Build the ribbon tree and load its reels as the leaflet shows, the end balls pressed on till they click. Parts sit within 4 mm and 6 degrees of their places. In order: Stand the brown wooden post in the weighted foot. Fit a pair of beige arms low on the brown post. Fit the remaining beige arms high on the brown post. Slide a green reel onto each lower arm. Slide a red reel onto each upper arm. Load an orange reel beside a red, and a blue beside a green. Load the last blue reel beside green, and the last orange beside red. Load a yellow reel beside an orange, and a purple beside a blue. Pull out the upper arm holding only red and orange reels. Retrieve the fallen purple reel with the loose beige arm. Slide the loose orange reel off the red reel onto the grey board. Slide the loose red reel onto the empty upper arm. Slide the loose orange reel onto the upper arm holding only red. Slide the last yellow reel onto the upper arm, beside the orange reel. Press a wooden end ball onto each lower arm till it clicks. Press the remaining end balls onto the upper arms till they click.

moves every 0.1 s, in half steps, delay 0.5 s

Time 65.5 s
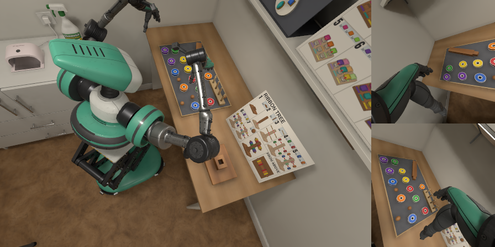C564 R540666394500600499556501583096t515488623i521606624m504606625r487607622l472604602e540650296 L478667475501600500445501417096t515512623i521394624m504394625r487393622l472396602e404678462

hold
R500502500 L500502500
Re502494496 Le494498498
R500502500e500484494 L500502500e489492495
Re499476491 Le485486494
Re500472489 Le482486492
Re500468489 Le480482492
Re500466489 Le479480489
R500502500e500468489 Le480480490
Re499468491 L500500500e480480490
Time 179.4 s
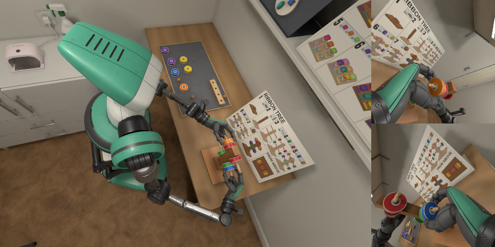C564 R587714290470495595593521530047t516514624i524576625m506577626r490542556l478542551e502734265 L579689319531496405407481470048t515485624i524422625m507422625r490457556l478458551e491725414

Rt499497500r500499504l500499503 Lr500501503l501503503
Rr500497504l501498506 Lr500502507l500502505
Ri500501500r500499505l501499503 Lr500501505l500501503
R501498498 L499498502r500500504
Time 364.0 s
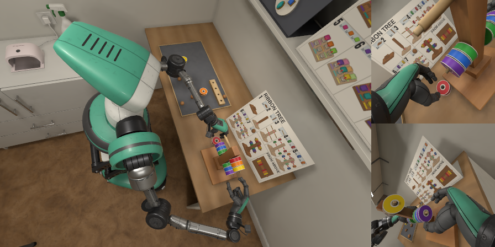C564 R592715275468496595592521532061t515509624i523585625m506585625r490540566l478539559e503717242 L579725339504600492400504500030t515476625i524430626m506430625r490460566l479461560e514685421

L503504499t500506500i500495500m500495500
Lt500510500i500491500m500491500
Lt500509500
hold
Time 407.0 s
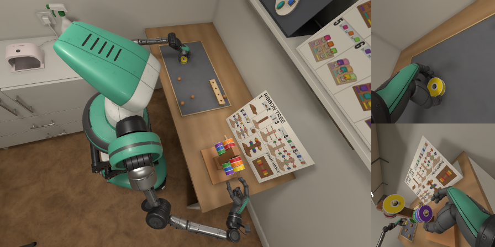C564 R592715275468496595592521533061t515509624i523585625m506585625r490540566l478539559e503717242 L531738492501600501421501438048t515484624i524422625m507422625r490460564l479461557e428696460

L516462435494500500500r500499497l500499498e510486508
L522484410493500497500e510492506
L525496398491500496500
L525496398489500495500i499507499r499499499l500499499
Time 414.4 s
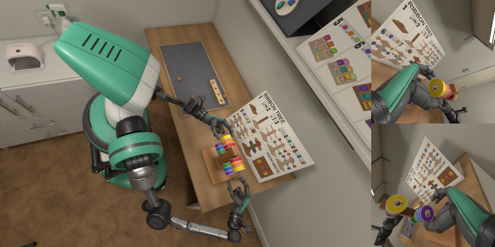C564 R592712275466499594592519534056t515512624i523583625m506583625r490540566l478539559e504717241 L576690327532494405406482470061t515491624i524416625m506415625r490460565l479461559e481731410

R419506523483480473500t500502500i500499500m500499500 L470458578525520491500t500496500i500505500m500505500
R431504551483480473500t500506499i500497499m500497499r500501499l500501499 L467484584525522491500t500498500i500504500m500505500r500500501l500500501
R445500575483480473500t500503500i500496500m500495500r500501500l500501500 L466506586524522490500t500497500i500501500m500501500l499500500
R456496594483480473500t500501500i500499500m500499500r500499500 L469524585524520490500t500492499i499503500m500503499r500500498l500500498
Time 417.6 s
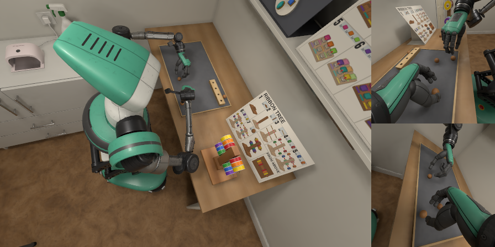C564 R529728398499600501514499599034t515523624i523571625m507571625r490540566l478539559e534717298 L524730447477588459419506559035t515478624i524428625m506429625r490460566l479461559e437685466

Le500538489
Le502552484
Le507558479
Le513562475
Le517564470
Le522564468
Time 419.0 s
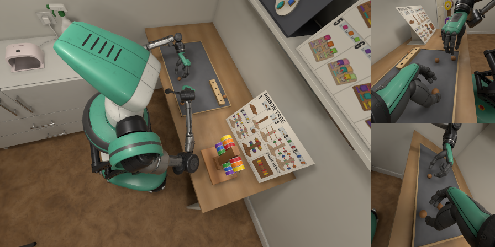C564 R529728398499600501515499599034t515523624i523571625m507571625r490540566l478539559e534717298 L525730447477588459419506559035t515478624i524428625m506429625r490460566l479461559e441708457

L504528506
L503530503
L502526501
L500524500
L498514499
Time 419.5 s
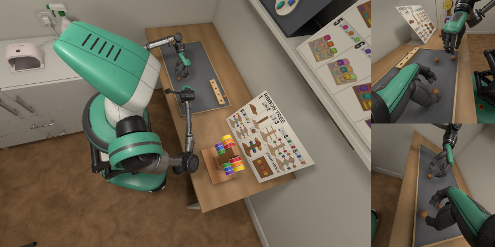C564 R529728398499600501515499599034t515523624i523571625m507571625r490540566l478539559e534717298 L525731447476588459419506559035t515478624i524428625m506429625r490460566l479461559e442708457

hold
L500500500
Lt500499500i500501500m500501500
Lt500496500i500505500m500504500
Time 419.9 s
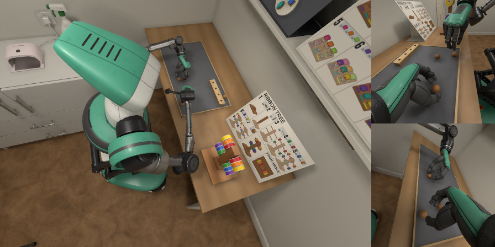C564 R529728398499600501515499599034t515523624i523571625m507571625r490540566l478539559e534717298 L525737448475587457419505559035t515478624i524428625m506429625r490460566l479461559e443710456

hold
Lt500496500i500505500m500504500
Lt500497500i500505500m500504500
Lt500497500i500505500m500504500
Lt500497500i500505500m500504500
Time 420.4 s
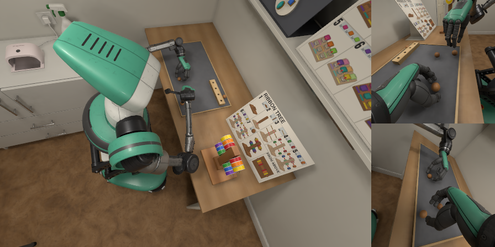C564 R529728398499600501515499599034t515523624i523571625m507571625r490540566l478539559e534717298 L525739448475587458419505559033t515478624i524429625m506430625r490460566l479461559e443710455

Lt500501500i500500499m500504500
Lt500497499i500502499m500501499
Lt500491498i499504499m500502499r500500498l500500498
Lt500490498r500500497l501500497
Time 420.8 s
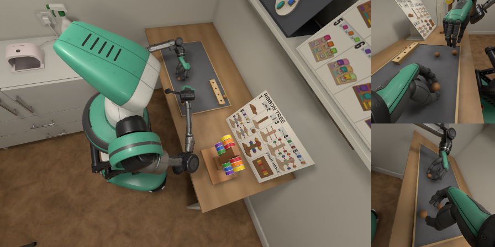C564 R529728398499600501515499599034t515523624i523571625m507571625r490540566l478539559e534717298 L525739448475587458419505559023t515473624i524436625m506435625r490460566l479461559e443710455

hold
Li499506498m500504498r500500497l501499497
Lt501491498m500505498r500500497
Lr500500497l500500498
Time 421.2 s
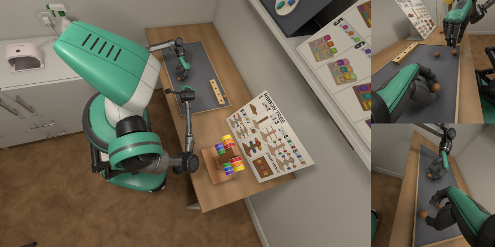C564 R529728398499600501515499599034t515523624i523571625m507571625r490540566l478539559e534717298 L525739448475587458419505559021t515473624i524437625m506437625r490460566l479461559e443710455

Lr500500497l500500498
Lt501490498l500500498
L499498497509500495500r500499497l500499498
L498496495520500489500l500499498
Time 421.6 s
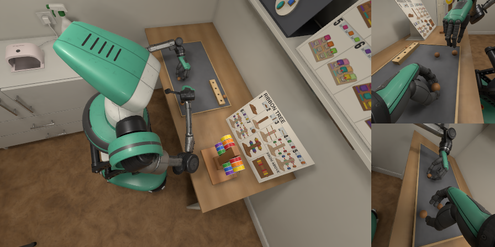C564 R529728398499600501515499599034t515523624i523571625m507571625r490540566l478539559e534717298 L525739448475587458419505559020t515472624i524438625m507437625r490460562l479460556e443710455

L496496494526500485500t501489497
L496496494529500482500r499499499l500499499
L496496494530500480500t501488497i499506499
L496498494530500480500r499498499
L496500494531500483500
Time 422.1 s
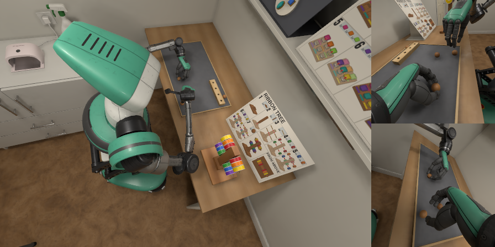C564 R529728398499600501515499599034t515523624i523571625m507571625r490540566l478539559e534717298 L525739448476588460419505559020t515472624i524438625m507437625r491460558l479460553e442710455

L496502494529500482500t501488497i499507498m499505499
L497502497521500487500
Lt501490498
L500504500t500496499i500503499m500501499
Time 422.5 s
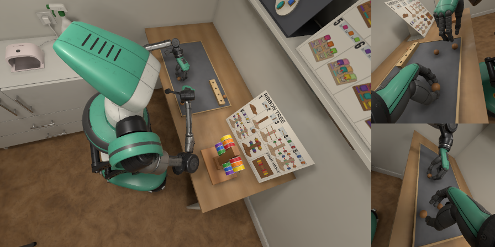C564 R529728398499600501515499599034t515523624i523571625m507571625r490540566l478539559e534717298 L525738448488597480420503560019t516472624i524438625m507437625r490459556l478459551e434709455

L500504500499502502500t500501500i500499500m501499500
Lt500501500i500498500m501498500
Lt500501500i499498500m500497500
Lt500502500i500498500m500497500
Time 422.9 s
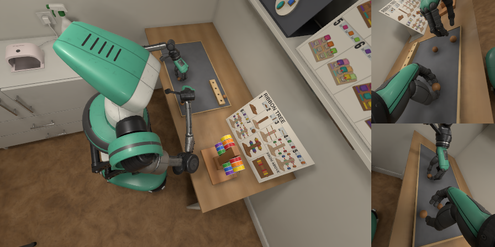C564 R529728398499600502515499599034t515523624i523571625m507571625r490540566l478539559e534717298 L525738447500600500420500560018t515471624i524438626m506438625r490457556l478458551e427709453

Lt500504500i500495500m500495500
Lt500506500i500493500m500494500r500501502l500501501
Lt500503500i500495500r500502506l501502505
Lr500501505l500501504
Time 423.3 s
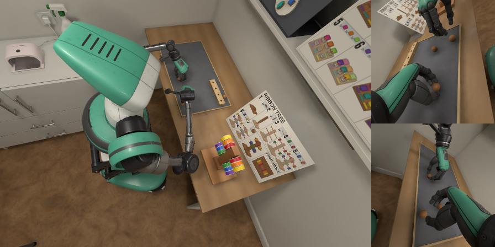C564 R529728398499600501515499599034t515523624i523571625m507571625r490540566l478539559e534717298 L525738447500600501420499560021t515473624i524436626m507437625r490457556l478458551e427708453

Ll500501502
Lr500502503l501502503
Lr500502504
hold
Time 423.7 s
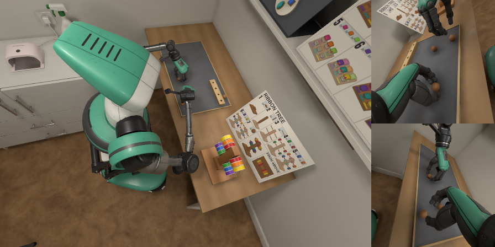C564 R529728398499600501515499599034t515523624i523571625m507571625r490540566l478539559e534717298 L525739447500600501420499561031t515476624i524431626m506431625r490458556l478459551e427708453

Lr500500502l500500501
Lr500499501l500499501
Lr500499501
L498498499t500498500i500503500m500501500l500499501
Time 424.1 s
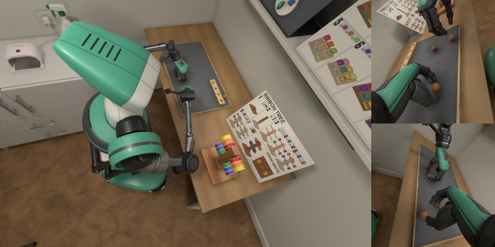C564 R529728398499600501515499599034t515523624i523571625m507571625r490540566l478539559e534717298 L525739447500600501420499561034t515478624i524429626m506429625r490459561l478460555e427708453

Lt500495500i500506500m500504500
Li500506500
Lt500496500i500506500m500504500
Lt500496500i500506500m500504500
Lt500496500i500506499m500504500
Lt500501500i500501499m500504500
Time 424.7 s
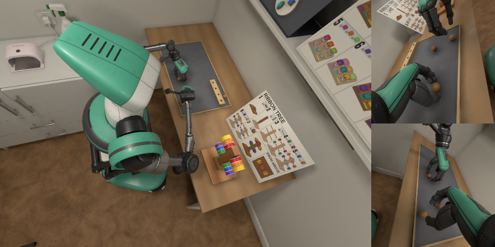C564 R529728398499600501515499599034t515523624i523571625m507571625r490540566l478539559e534717298 L525739447500600501420499560033t515477624i524429626m506429625r490460566l479461559e427708453

Lm500504500
Lt501494499i499504500m500501500
Lt501488497i499506499m500501499r500500498l501500498
Lr500500497
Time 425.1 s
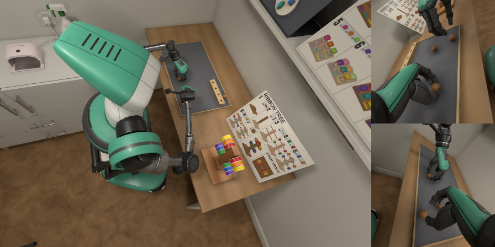C564 R529728398499600501515499599034t515523624i523571625m507571625r490540566l478539559e534717298 L525739447500600501420499561022t515472624i524436626m506434625r490460566l478461559e427708453

Li499506498m500503498r500500497l501500497
Lr500500497
Li499507498r500500497l501500498
Lt501490498r500500497l500500498
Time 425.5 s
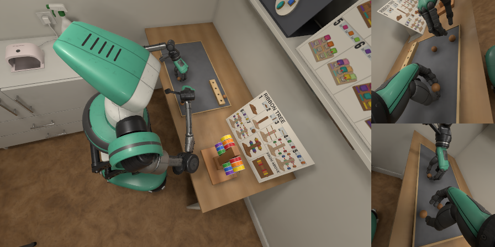C564 R529728398499600501515499599034t515523624i523571625m507571625r490540566l478539559e534717298 L525738447500600501420499561021t515473625i524438625m506437625r490460566l478461559e427708453

hold
Lt502489498r500499497l500499498
L500486500t502489497l500499498
L500468500i498507498r500499497l500499498
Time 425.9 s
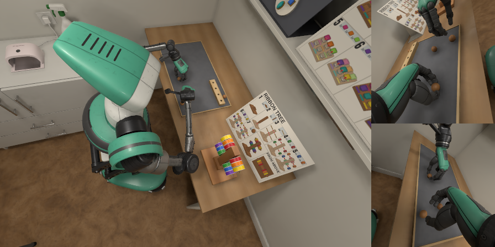C564 R529728398499600501515499599034t515523624i523571625m507571625r490540566l478539559e534717298 L525738447500600501420499561019t515471624i524438626m506437625r490460563l479461556e427708453

L500448500m500504499l500499498
L500434500497500501500t501489497r500499498
L502442501488496508500i499508498l500499499
L507458503479492515500r500498499
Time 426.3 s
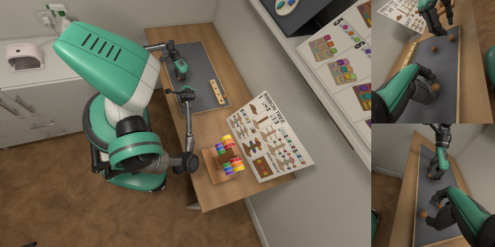C564 R529728398499600501515499599034t515523624i523571625m507571625r490540566l478539559e534717298 L525738447500600501420499561019t514471624i524438626m506437624r490460559l479461554e427708453

L509478504473490517500t502488497
L509490504471490518500i498508497m499505498
L509496504471490518500
L509496504473490519500
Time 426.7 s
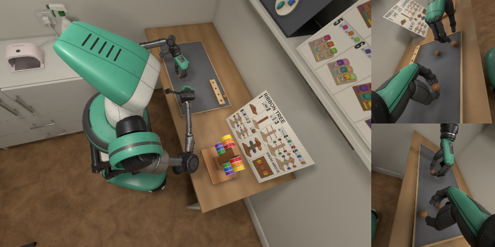C564 R529728398499600501515499599034t515523624i523571625m507571625r490540566l478539559e534717298 L525728447500600500420500561018t515471624i524438626m506437625r490459557l478459551e429706456

L507498503473490519500
L509498504471488518500
L509498504471488518500
L508498501473490519500
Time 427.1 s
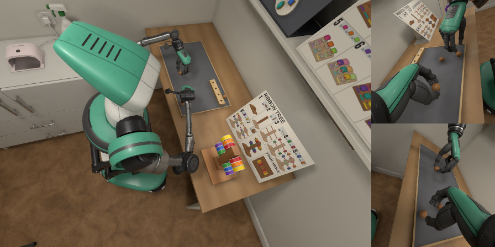C564 R529728398499600501515499599034t515523624i523571625m507571625r490540566l478539559e534717298 L526722447488597481417501555018t515471624i524439626m506437625r490457556l478458551e435702459

L508498501473490519500
L507500503472490521500
L507500503472488521500
L507500503473488519500m501503499
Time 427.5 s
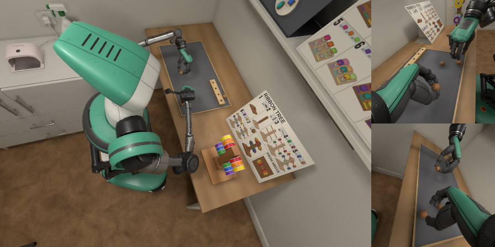C564 R529728398499600501515499599034t515523624i523571625m507571625r490540566l478539559e534717298 L527722447478588459412500548018t515471624i524439625m506437624r490457556l478458551e441702460

L506500502473490519500
L506500500471490518500
L508500501471490518500
L507500503473490519500
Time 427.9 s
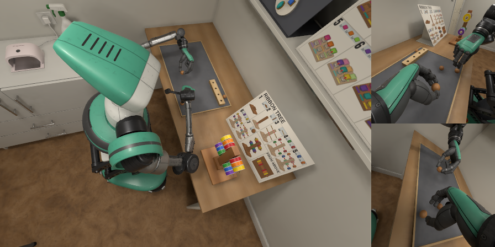C564 R529728398499600501515499599034t515523624i523571625m507571625r490540566l478539559e534717298 L529721447470573439409497541018t515471624i524439625m506437624r490457556l478458551e446704459

L506500500473490519500
L504500500473488519500
L504500500473488519500
L506500500473490517500
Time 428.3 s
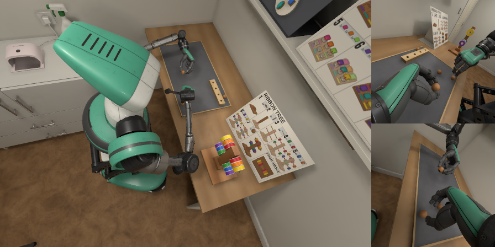C564 R529728398499600501515499599034t515523624i523571625m507571625r490540566l478539559e534717298 L530720447467554422407492535018t515471624i524439626m506437625r490457556l478458551e450707458

L504500500479492515500
L502500501485496511500
hold
L500500500497498501500
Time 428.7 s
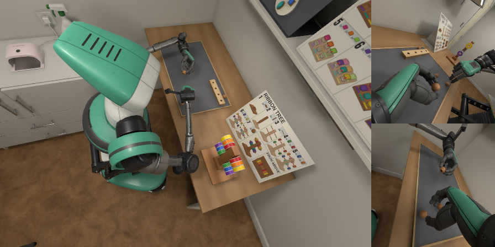C564 R529728398499600501515499599034t515523624i523571625m507571625r490540566l478539559e534717298 L532719447467531411405486530018t515471624i524439626m506437625r490457556l478458551e453709456

hold
hold
hold
hold
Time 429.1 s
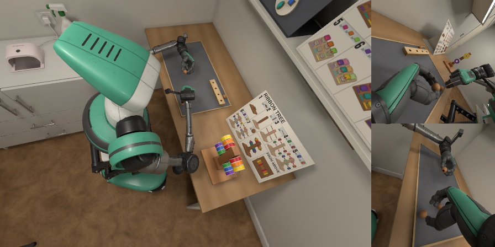C564 R529728398499600501515499599034t515523624i523571625m507571625r490540566l478539559e534717298 L533719447470512405406480527018t515471624i524439626m506437625r490457556l478458551e453711454

hold
R498512499498498499500
R499528497496498500500
R499540497
R499544497497498501500t500502500i500498500m500498500
R499538497t500504500i500496500m500496500
